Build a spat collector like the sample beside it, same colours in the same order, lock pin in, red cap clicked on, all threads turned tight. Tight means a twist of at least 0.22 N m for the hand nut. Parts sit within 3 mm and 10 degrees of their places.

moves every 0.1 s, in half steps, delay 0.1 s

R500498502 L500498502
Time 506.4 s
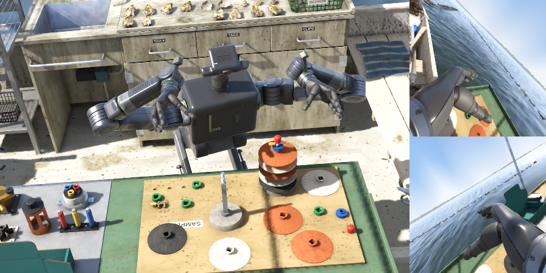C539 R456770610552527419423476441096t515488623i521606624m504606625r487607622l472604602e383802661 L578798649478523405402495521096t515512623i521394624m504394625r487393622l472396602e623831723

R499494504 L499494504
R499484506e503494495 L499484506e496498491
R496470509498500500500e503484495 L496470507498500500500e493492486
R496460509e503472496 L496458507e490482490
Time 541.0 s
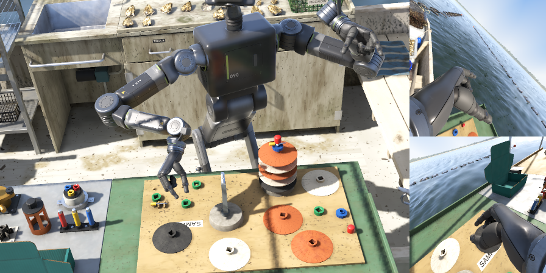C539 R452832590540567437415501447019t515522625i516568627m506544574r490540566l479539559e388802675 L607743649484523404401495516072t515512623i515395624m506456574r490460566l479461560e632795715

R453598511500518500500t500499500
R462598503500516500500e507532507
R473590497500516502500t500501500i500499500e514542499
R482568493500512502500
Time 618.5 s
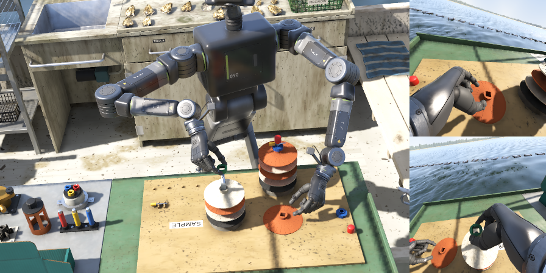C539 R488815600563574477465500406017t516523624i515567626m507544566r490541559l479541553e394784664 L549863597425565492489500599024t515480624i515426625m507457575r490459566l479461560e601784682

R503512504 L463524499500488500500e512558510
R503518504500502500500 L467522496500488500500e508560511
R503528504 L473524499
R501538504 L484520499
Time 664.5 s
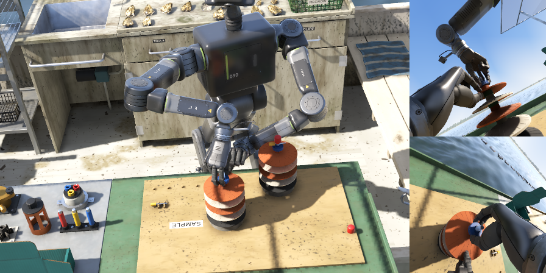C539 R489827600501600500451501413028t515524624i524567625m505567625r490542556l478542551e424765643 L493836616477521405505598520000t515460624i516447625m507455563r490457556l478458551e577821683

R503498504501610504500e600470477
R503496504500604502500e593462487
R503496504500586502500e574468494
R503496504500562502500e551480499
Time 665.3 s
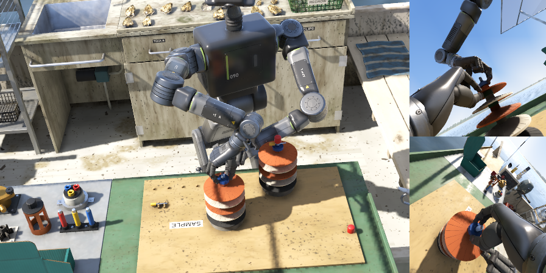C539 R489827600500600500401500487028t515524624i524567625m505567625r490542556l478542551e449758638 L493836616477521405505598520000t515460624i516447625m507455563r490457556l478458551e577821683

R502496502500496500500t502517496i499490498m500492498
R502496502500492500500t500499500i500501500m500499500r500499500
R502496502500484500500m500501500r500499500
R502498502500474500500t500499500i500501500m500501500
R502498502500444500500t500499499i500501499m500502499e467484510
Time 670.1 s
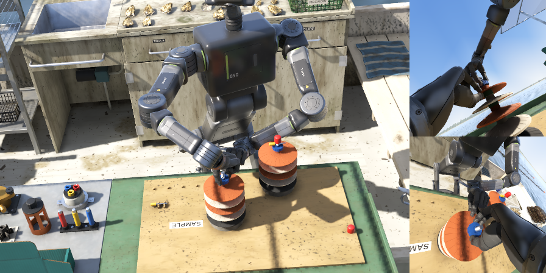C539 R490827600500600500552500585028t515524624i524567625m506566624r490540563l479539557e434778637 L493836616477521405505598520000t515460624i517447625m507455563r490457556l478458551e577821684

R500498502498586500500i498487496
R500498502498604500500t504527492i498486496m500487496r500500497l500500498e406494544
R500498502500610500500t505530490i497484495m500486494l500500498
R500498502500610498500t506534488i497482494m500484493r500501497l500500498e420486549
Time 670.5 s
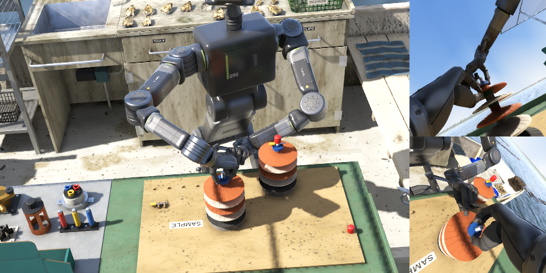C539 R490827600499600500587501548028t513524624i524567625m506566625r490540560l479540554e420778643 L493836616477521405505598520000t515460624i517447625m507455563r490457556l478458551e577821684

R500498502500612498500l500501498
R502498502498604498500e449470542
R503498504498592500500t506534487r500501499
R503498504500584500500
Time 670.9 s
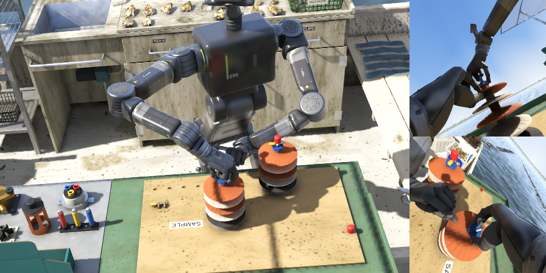C539 R489827600500600500597500476028t513524624i524567625m507566625r490541557l479541552e406774652 L493836616477521405505598520000t515460624i517447625m507455563r490457556l478458551e577821683

R503498504500582500500t507534487r499501499l500501499
R502498502498582500500
R503498504498584500500e511494492
R503498504498592500500
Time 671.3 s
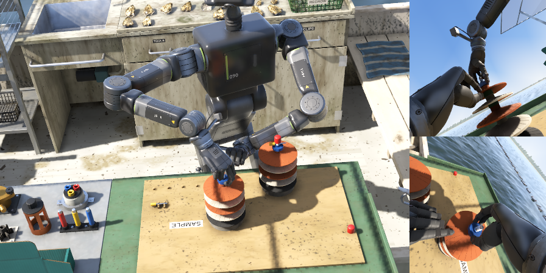C539 R489827600500600501569501427028t513524624i524567625m507566625r490542556l478542551e404770654 L493836616477521405505598520000t515460624i517447625m507455563r490457556l478458551e577821683

R502498502500598500500
R504498501500604500500
R504498501500610502500e581476453
R504498501498612502500
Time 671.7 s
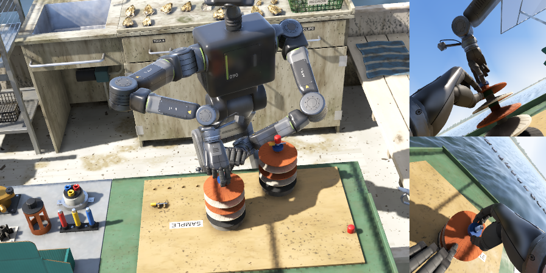C539 R489827600501600501510501401028t513524624i524567625m507566625r490542556l478542551e412768649 L493836616477521405505598520000t515460624i517447625m507455563r490457556l478458551e577821683

R504498501498610502500
R504498501500612502500t508534487r500501499e598494459
R505498503500610502500e598482470
R503498504500612502500e602460481
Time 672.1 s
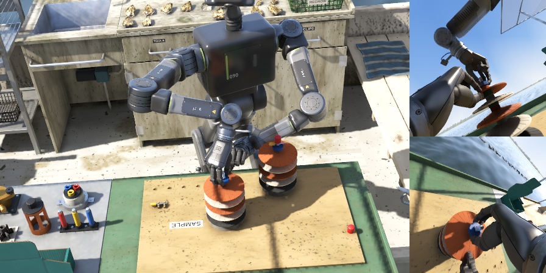C539 R489827600501600500439501421028t513524624i524567625m507566625r490542556l478542551e429765641 L493836616477521405505598520000t515460624i517447625m507455563r490457556l478458551e577821683

R502498502500606502500e592462489
R504496501500586502500e574472494
R504496501500560502500e548486497
R502496502500532500500
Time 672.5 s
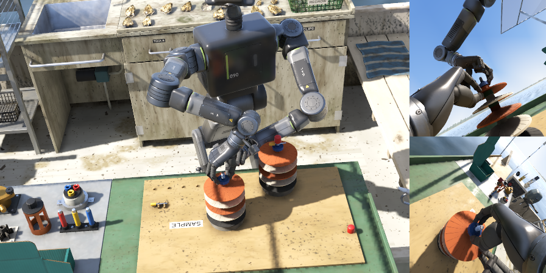C539 R489827601500600500402500479028t514524624i524567625m507566625r490543556l478542551e446759638 L493836616477521405505598520000t515460624i517447625m507455563r490457556l478458551e577821683

hold
Rt508534487i497481494
hold
Rt508532489i497482494m499484494
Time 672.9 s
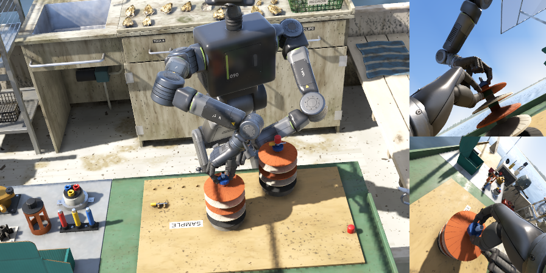C539 R489827601500600500400500493028t515524624i524567625m507566625r490543556l478542551e449758638 L493836616477521405505598520000t515460624i517447625m507455563r490457556l478458551e577821683

R502496502500498502500t503516496i498491498m499492498
R502498502500494502500t499500500i499500500m501500500
R502498500500488500500t499499500i500501500m501501500
R502498502500480500500t499499500i500501500m501502500
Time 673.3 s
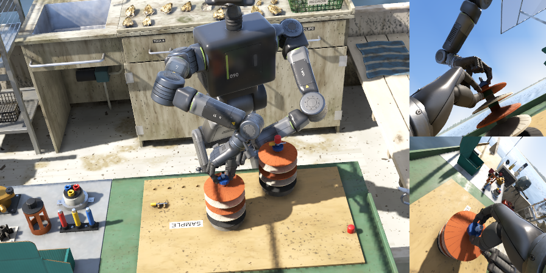C539 R489827601500600500400500492029t515523624i524568625m506566625r490543556l478542551e449758638 L493836616477521405505598520000t515460624i517447625m507455563r490457556l478458551e577821683

R502498502500454500500t500499500i500502500m500502500
R502498502500422500500t500498500i500503500m500503500e456480514
R502498502500400500500t500493500i500509500m500509500r500499502l500499501
R500496502500392500500t500494500r500498506l501498505
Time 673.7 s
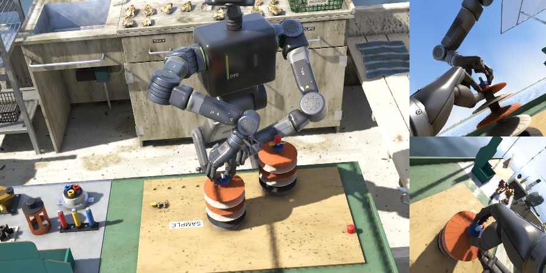C539 R489827600500600500408500462035t515521624i524571626m507570625r490543556l478542551e444756639 L493836616477521405505598520000t515460624i517447625m507455563r490457556l478458551e577821683

R500496502500388500500t501496500i500505500m500506500r500499504l500498504e410496529
R500496502500390500500t501500500m500501500r500501505l501499506
R503496504500390500500r500499505
R503498504500390500500l501500504e404522542
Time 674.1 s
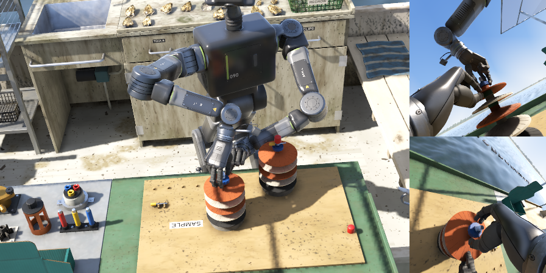C539 R489827600500600500459500409047t515516624i524578626m507578626r490541561l478540555e427755645 L493836616477521405505598520000t515460624i517447625m507455563r490457556l478458551e577821683

R502498502500394500500r500499503l500500502
R500498502500400500500r500500502
R500498502500404500500l500500501
R500498502500414498500e462522523
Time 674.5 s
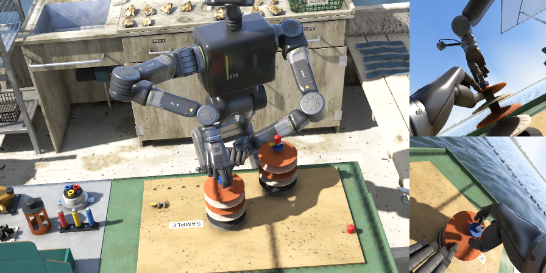C539 R490827600499600500531501405046t515516624i524578626m507577626r490540565l478539559e411760652 L493836616477521405505598520000t515460624i517447625m507455563r490457556l478458551e577821683

R502498500500422498500
R502498500500424500500e482538503
R502500502500422500500e489558494
R500500502500422500500e499564486
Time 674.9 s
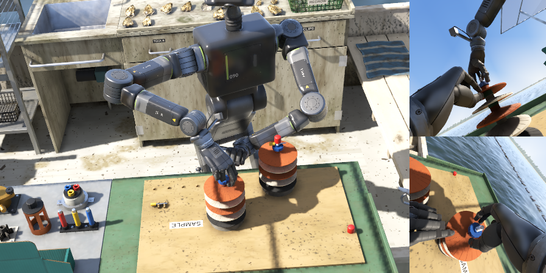C539 R490827600500600500577500437046t515516624i524578626m507577626r490540566l478539560e405765655 L493836616477521405505598520000t515460624i517447625m507455563r490457556l478458551e577821683

R498498502500416500500
R501498504500406500500
R503498504500398500500
R503498504500392500500
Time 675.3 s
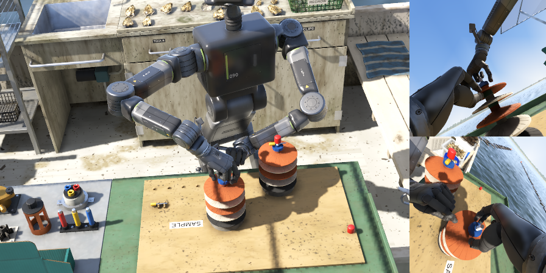C539 R489827600499600500599501489046t515516624i524578626m507577626r490540566l478539560e408775651 L493836616477521405505598520000t515460624i517447625m507455563r490457556l478458551e577821683

R503498504500390500500
R503498504500390500500e594508450
R501498504500396500500
R501496504500414500500
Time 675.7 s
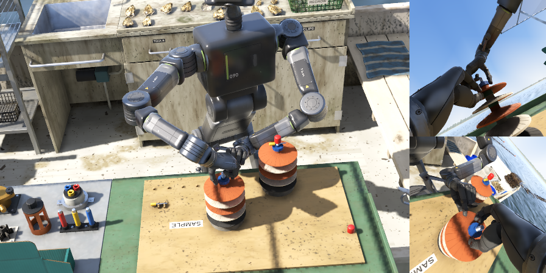C539 R490827601500600500581500559046t515516624i524578626m507577626r490540566l478539560e423778641 L493836616477521405505598520000t515460624i517447625m507455563r490457556l478458551e577821683

R501498504500442502500
R500498502498470502500
hold
hold
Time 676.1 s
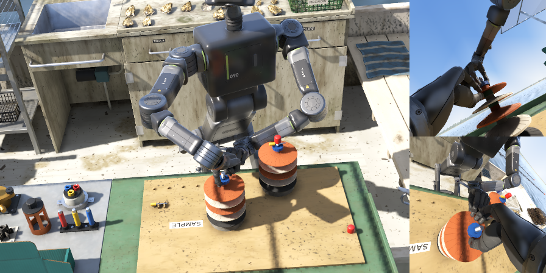C539 R490827601500600501548499588046t515516624i524578626m507577626r490540566l478539560e435779637 L493836616477521405505598520000t515460624i517447625m507455563r490457556l478458551e577821683

hold
Rt500502500i499497500m499497500
Rt500505500i499494500m499495500
Rm500495500
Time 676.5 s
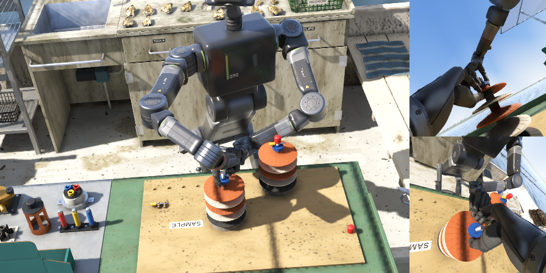C539 R490827601500600500547500588045t515517624i524577626m507577626r490540566l478539560e435779637 L493836616477521405505598520000t515460624i517447625m507455563r490457556l478458551e577821683

Rt500504500i500495500m500495500
Rt500504500i500495500m500495500
Ri500495500m500495500
Rt500499500i500494500m500494500
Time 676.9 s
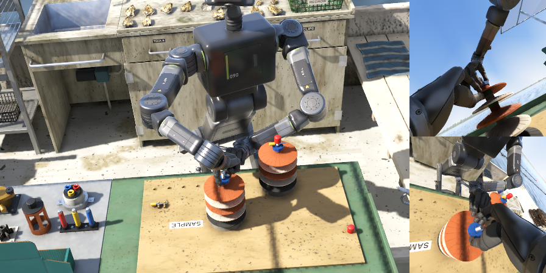C539 R490827601500600500547500588034t515521624i523570626m506570626r490540566l478539560e435779637 L493836616477521405505598520000t515460624i517447625m507455563r490457556l478458551e577821683

Rt500505499i500497499m500497499
Rt501520495i499491497m500491496r500500498l501500498
Rt503534489i498486495m499486493r500500497
R500496502500502500500t504536486i498483494m499484492l501500497
R501496504500514500500t504536486i498482494m499482492r500500497e484492503
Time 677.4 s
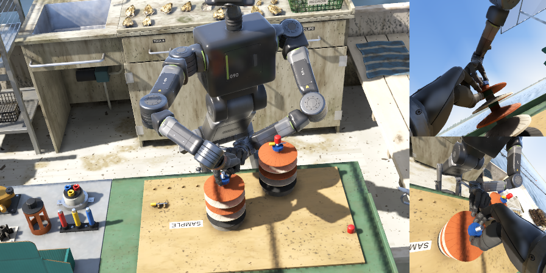C539 R490827601500600500548500588030t515523624i524568625m506568625r490540565l479539558e435779637 L493836616477521405505598520000t515460624i517447625m507455563r490457556l478458551e577821683

R501496504500532500500i498481494m500483493r500500497l501500498
R501496504500564500500t504535487l500500498
R501496504500592500500r500500497l500500498
R501498504498608500500e399496549
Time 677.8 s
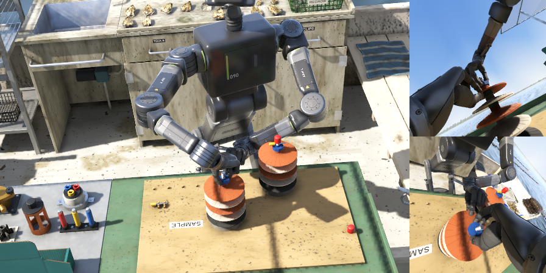C539 R490827600499600500565500576028t514524624i525567625m506567624r490540561l479540556e430778639 L493836616477521405505598520000t515460624i517447625m507455563r490457556l478458551e577821683

R500498502498612500500t507535486r500501497l500501498
R500498502500610498500
R500498502500610498500e432478549
R500496502500602498500r500501498l500501498
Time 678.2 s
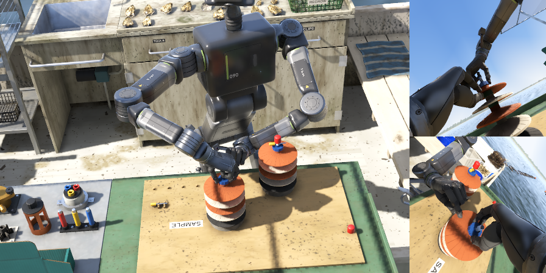C539 R490827600499600500599501511028t513525624i525567625m506567625r490541559l479540553e411777648 L493836616477521405505598520000t515460624i517447625m507455563r490457556l478458551e577821683

R501496504498592500500e467470531
R503498504498584500500
R503498504498584500500t508535486r499501499
R503498504500584500500
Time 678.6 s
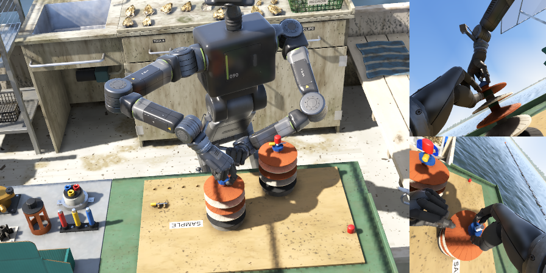C539 R490827600499600500586501449028t513525624i525567625m506567625r490542557l478541551e404772654 L493836616477521405505598520000t515460624i517447625m507455563r490457556l478458551e577821683

R502498502500586500500
R503498504498594500500
R503496504498602500500
R503498504498608500500t507535486i496480493r500501499
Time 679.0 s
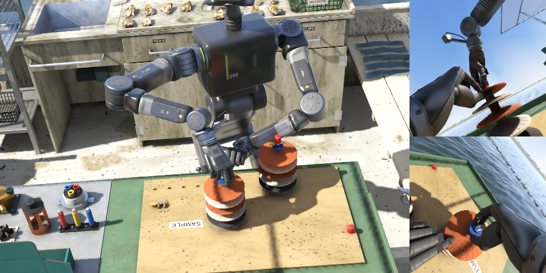C539 R489827600500600501542501409028t515525624i525568625m506567625r489542556l478541551e406769652 L493836616477521405505598520000t515460624i517447625m507455563r490457556l478458551e577821683

R502498502500612502500
R502496502500614502500e595482452
R502496502498614502500
R503496504498612502500e599494461
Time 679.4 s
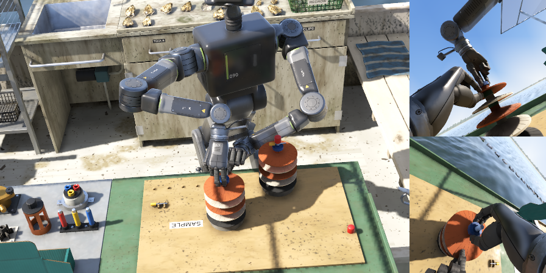C539 R489827600501600501469501405028t515524624i525568625m506567625r490543556l478541551e421766644 L493836616477521405505598520000t515460624i517447625m507455563r490457556l478458551e577821683

R503498504500612502500e597472474
R502498502500612502500e599452486
R502496502498608502500e592456493
R502496502498586502500
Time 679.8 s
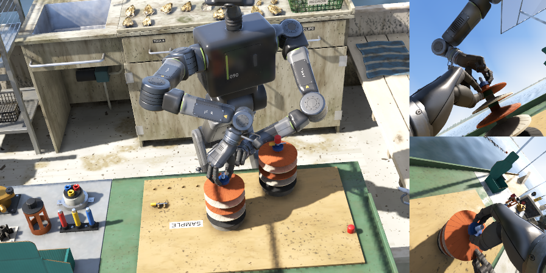C539 R489827601501600501412501453028t515524624i525568625m506567625r490543556l478541551e440761639 L493836616477521405505598520000t515460624i517447625m507455563r490457556l478458551e577821683

R502496502500560500500e540500495
R500496502500530500500
hold
Rt507535486m500485494
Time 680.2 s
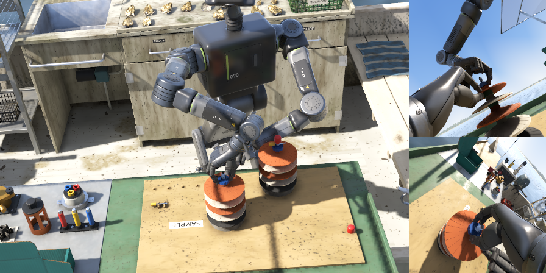C539 R489827601500600500400500496028t515524624i525568625m506567625r490543556l478541551e449759638 L493836616477521405505598520000t515460624i517447625m507455563r490457556l478458551e577821683

Rt506527491i497484495m500489496l500501499
Rt505523493i497486496m500491497
R502496502500498500500t502511498i499494499m500496499l501500500
R502496502500494500500t499500500i501500500m500499500l500499501
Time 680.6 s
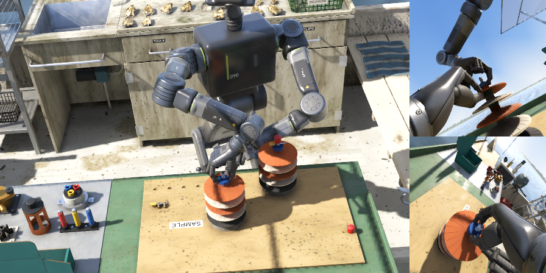C539 R489827601500600500400500496028t516524624i524568625m506567625r490543556l478542551e450759638 L493836616477521405505598520000t515460624i517447625m507455563r490457556l478458551e577821683

R502496502500488500500t499499500i500501500m500501500
R502498502500480500500t500499500i500501500m500502500
R502498502500452500500t500499499i500502499m500502499
R500498500500418500500t500497499i500503499m500503499e452482513
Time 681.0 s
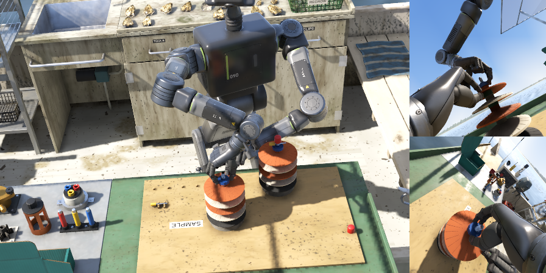C539 R489827601500600500401500488033t516522624i525570626m506569625r490543556l477541551e449759638 L493836616477521405505598520000t515460624i517447625m507455563r490457556l478458551e577821683

R500496502500394500500t499493500i499509500m500509500r500498504l501498502
R501496504500390500500t499494500i499506500m500508500r500499503l501499503e419484525
R501498504500388500500m500505501r500498507l501499506
R500498502500388500500t500499500r500499504l501499505e403504534
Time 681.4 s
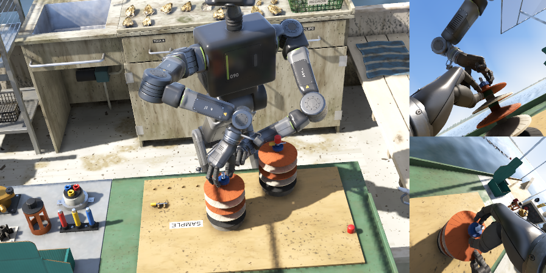C539 R489827600500600501427500431045t515516624i524577625m506577625r490542558l478540553e437755641 L493836616477521405505598520000t515460624i517447625m507455563r490457556l478458551e577821683

R502498502500388500500t500501500l501500502
R502498502500390498500r500500502l500500502e406524542
R502498502500392498500r500500502l500500502
R500498502500396500500
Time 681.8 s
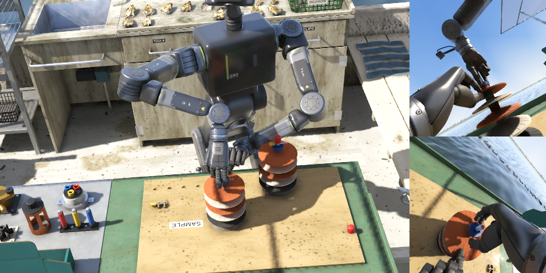C539 R490827600499600501496501400046t515516624i524577625m506577626r490541562l478540557e418758648 L493836616477521405505598520000t515460624i517447625m507455563r490457556l478458551e577821683

R500496502500404500500r500500502e445524533
R500498502500414498500r500500502l501500501
R502498502500420498500
R502498502500422500500e482540503
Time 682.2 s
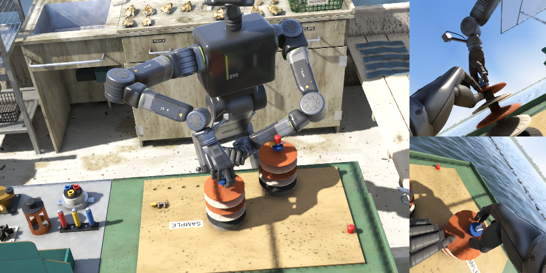C539 R490827601499600500559501419046t515516624i524577625m506577626r490541565l478539559e406763654 L493836616477521405505598520000t515460624i517447625m507455563r490457556l478458551e577821683

R502498500500422500500e493552493
R500500502500420500500
R500498502500414500500
R501496504500406500500
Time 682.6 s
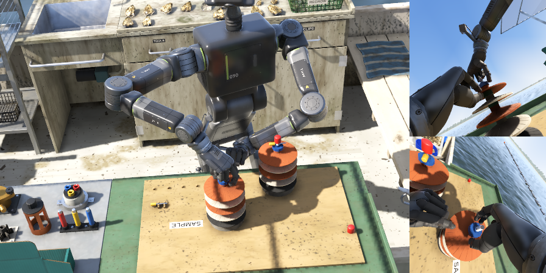C539 R490827600500600500592501461046t515516624i524577625m506577626r490541566l479539560e405771653 L493836616477521405505598520000t515460624i517447625m507455563r490457556l478458551e577821683

R503498504500400500500
R503498504500394500500
R503498504500388500500
R503498504500386500500e597508452
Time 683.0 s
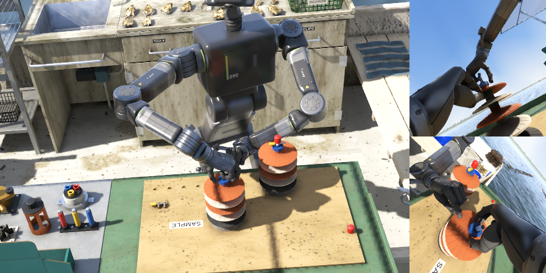C539 R489827600499600500596501526046t515516624i524577625m506577626r490541566l479539560e415776646 L493836616477521405505598520000t515460624i517447625m507455563r490457556l478458551e577821683

R501498504500394500500
R501496504500414500500
R501498504500440502500
hold
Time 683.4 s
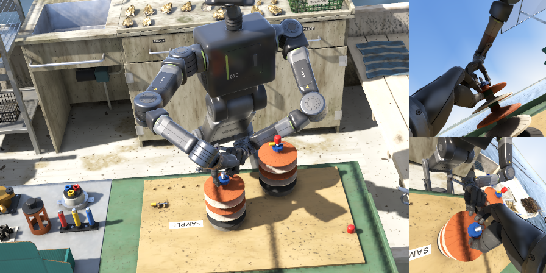C539 R490827601501600500556499583046t515516624i524577625m506577626r490541566l479539560e432778638 L493836616477521405505598520000t515460624i517447625m507455563r490457556l478458551e577821683

hold
hold
R500498502500500500500
Rt500502501i500499501m500497500
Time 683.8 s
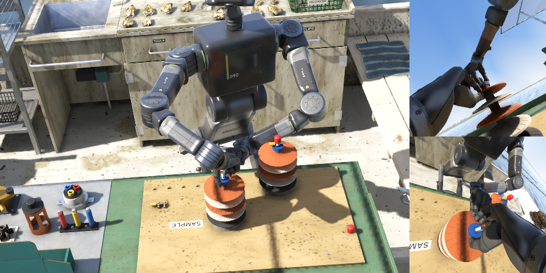C539 R490827601500600500545500589046t515516624i524577625m506577626r490541566l479539560e436778637 L493836616477521405505598520000t515460624i517447625m507455563r490457556l478458551e577821683

Rt500504501i500496501m500495500
Rt500504500i500495500m500495499
Rt500505500i500494500m500494500
Rt500505500i500494500m500495500
